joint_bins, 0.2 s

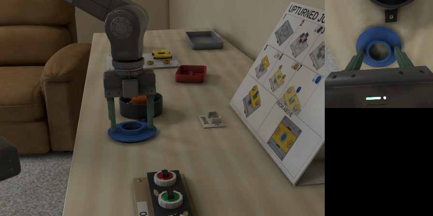R joints 53 37 82 0 61 -108, 312 -450 25, 0 -1 -100, 82 -57 0, 72. Torso joints 329. Camera -221 -1161 394, 62 70 -35, 74 -67 -3

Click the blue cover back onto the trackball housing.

128 129 129 128 127 128 168 128
